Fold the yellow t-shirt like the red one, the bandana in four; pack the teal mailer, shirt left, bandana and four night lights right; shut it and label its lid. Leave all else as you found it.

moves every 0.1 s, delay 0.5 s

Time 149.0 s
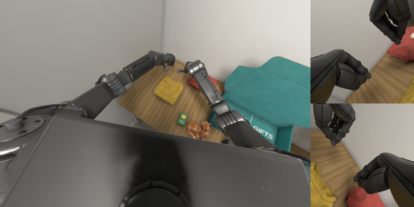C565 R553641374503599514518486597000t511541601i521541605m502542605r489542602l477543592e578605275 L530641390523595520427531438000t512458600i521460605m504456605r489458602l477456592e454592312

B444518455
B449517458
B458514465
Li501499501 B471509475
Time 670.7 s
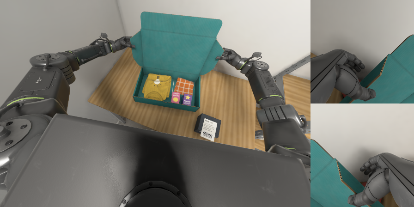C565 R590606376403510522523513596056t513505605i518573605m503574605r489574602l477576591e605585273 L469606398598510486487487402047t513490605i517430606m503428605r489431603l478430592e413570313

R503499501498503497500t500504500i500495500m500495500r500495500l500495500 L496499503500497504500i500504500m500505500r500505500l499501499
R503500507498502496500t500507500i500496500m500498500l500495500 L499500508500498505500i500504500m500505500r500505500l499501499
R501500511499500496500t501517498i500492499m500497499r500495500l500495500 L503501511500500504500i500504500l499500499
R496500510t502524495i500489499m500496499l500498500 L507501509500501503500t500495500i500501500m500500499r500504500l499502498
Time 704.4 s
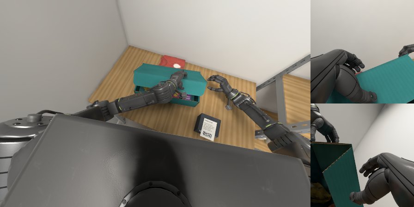C565 R583631343431549553468413538044t512511604i517568605m503568605r489568603l477569592e613591251 L540617337556579525482541411056t513496604i518428605m504428605r489427602l477426591e438611291

R495527493507493484500
R493526496505495488500 Lt497495500
R493522498 Lt497494500
R492516500501499496500
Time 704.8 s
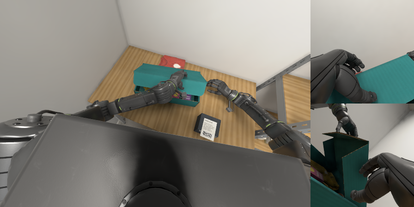C565 R583638340439559553445420525040t513514604i517566605m504566605r489567603l477568592e613590253 L540617337556579525482541411055t513496604i518428605m504428605r489427602l477426591e438611291

R495510500
R496504500
hold
Lt497495500
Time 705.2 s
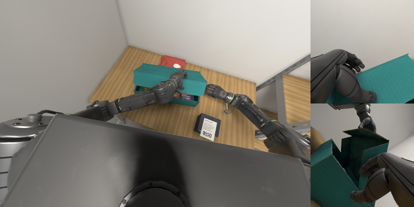C565 R582648338446565553430430515040t512513604i517566605m504566605r489566603l477568592e611592255 L540617337556579525482541411054t513495604i518428605m504428605r489427602l477426591e438611291

hold
hold
R499500500
R499502500 Lt498495500
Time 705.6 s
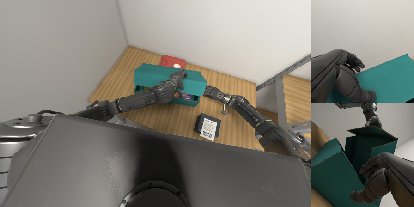C565 R580651338447566553429431514040t512513604i517566605m504566605r489566603l477568592e609594256 L540617337556579525482541411053t512494604i518428605m504428605r489427602l477426591e438611291

R498503500
R498503499 Lt498496500
hold
Lt499497500
R499500500
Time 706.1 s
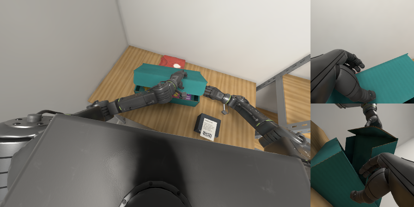C565 R580651338447566553429431514040t512513604i517566605m504566605r489566603l477568592e609594256 L540617337556579525482541411052t512493604i518428605m504428605r489427602l477426591e438611291

R499501500
hold
R499501499
hold
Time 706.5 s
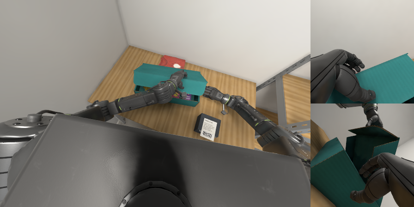C565 R580652338447566553429431514040t512513604i517566605m504566605r489566603l477568592e609594257 L540617337556579525482541411052t512493605i518428605m504428605r489427602l477426591e438611291

hold
L500500500502499500500t499497500
R499501500 L500501500504499500500t500498500i500501500r500502500l500501500
R499502500 L500503499508499499500t501494500i500503500m500502500
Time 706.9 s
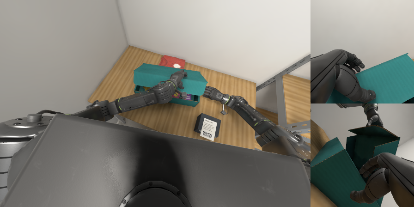C565 R580653338447566553429431514040t512513604i517566605m504566605r489566603l477568592e608594257 L540617337556579525482541411052t512493605i518428605m504428605r489427602l477426591e439611291

Ri501498500 L500506499511500498500t501489500i500505500m500503500r500502500l500502500
L499508499514500497500t501483498i500508499m500505499
Ri501497500 L499509499515500496500t501487499i500506500l500502500
R499502500 L499510499516499496500t500492499i500503500m500503500l500506500
Ri501496500 L499512498517499496500t499492499i500504500m500504500r500501500e498509480
L499513497517500496500t499495499i500502500r500501500e499509480
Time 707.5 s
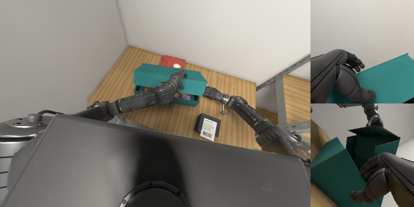C565 R580653338447566553429431514041t512513604i517567605m504566605r489566603l477568592e608595258 L540617337556578528483544412051t512493605i518429605m504428605r489429602l477427591e439612290

L499515497517500497500t499499500i499500500m500502500r500502500l499500500e500509480
Ri500495500 L499515497516500497500t498502500i500498500m500501500r500503500l500499500e502509480
Ri500494500 L499515497515500497500t498502500r500503500l500498500e503507483
L499515497514500497500t497502500
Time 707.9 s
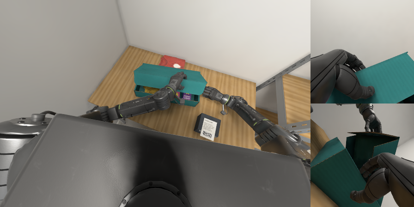C565 R580653338447566554429431514041t512513604i518567605m504566605r489566603l477568592e608595258 L540619337559570540484558420040t514485604i518434605m504431605r489429602l477430592e438615285

L499515497513500497500
Ri500494499 L499514497511500498500t496500500
L500512498509500498500t496499500
Ri501493499
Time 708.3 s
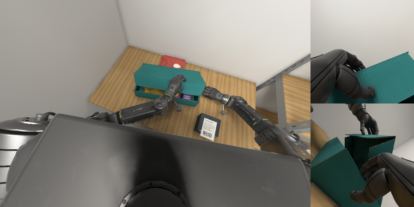C565 R581653338447565554429431514041t512513604i518567605m504566605r489566603l477568592e608595259 L540623337561560553487573433040t515487604i517435605m504434605r489431602l477433591e437618279

Lt495498500
R499502499
Lt495497500
hold
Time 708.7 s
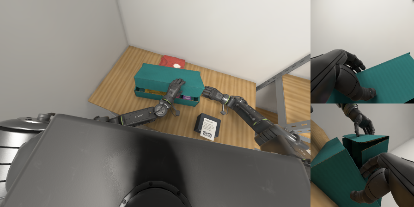C565 R581653339447565554429431514041t512513604i517567605m504566605r489566603l477568592e607595259 L540628335562550560489582444043t515490604i518433605m504434605r489433602l477431591e438619275

Lt495497500
Ri501493500 L499502502502500499500t498497500i500501500l500501500
L499505501504500499500t499498500
L499510500506500499500t498498500
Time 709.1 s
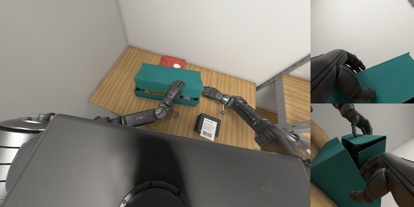C565 R581653339447565554429431514040t512513604i518566605m504566605r489566603l477568592e608595259 L540629335563547562490584447043t514489604i518433605m504434605r489433602l477431591e438619275

L499513499508500498500
L499515498509500498500m500501500r500501500
Ri500492499 L499516498509500498500
L500515497508500499500t498497500i500501500r500501500l500501500
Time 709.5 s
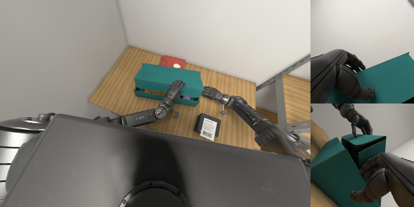C565 R580653338447565554429431514041t512513604i518566605m504566605r489566603l477568592e608595259 L540629335563546562490584448042t514488605i518433605m504434605r489433602l477431591e438619275

L500514498506500499500t498493499i500504500m500501500
L500512499505500499500t498500500i500501500
L500510499504500499500t497500500r500501500
L500507499502500499500t497503500i500497500m500498500r500498500l500497500
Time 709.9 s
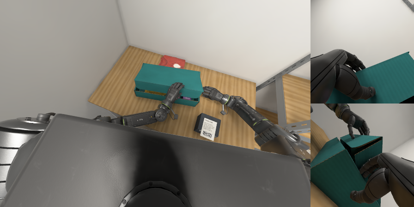C565 R581653338447565554429431514040t512513604i518566605m504566605r489566603l477568592e608595259 L539633334564541565491588454040t515487605i518434605m504434605r489433602l477432591e439619276

Ri501492500 L500506499496500500500t496503500
L499504498491500502500
L499503497486499503500t496502500
L498502497484499503500t496502500
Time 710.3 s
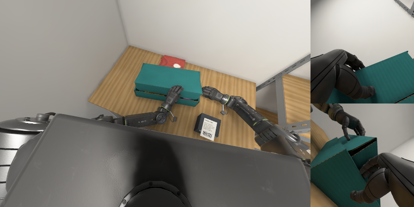C565 R580653338447565554429431514040t512513604i517566605m504566605r489566603l477568592e608595258 L539638332564535568492591460039t515486605i518435605m504434605r489434602l477433591e441619276

R499501499i501491499 L498503496482500503500
L498504495483501503500t501500500i500499500m499500500r500501500
R499502499 L499506495484501503500
R499502499 L499507495486500503500l500499500
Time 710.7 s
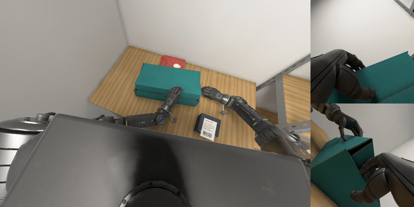C565 R580653338446565554429431514041t512513604i517566606m504566605r489566603l477568592e608595258 L539640331564537567492590458044t514489605i518432605m504432605r489432602l477430591e441619276

Ri501491498 L499508495487500503500m500501500
L499509496490500502500
R499501499 L499510496493500501500
L499511497i500499500
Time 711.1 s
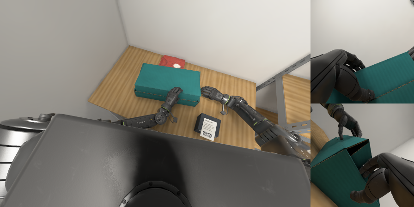C565 R580653338446565554429431514040t512513604i518566606m504566605r489566603l477568592e608595258 L539641330562552559489580441047t511491605i518432605m504431605r490429602l477430591e439620271

Ri500492499 L499511497499500500500r500504499
L499510498501500500500m501501500
L499507498
R500502499i500492500 L499504499r500504500
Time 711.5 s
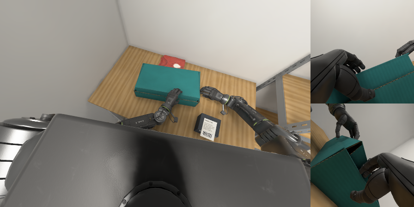C565 R580653338446565554429431514040t512513604i518565605m504566605r489566603l477568592e608595258 L539644328560562550486570430047t512490605i518431605m503430605r490428602l477429591e438621268

L499502499r500505500
hold
R499501499 Lm499500500
L499500499500500499500r500506500
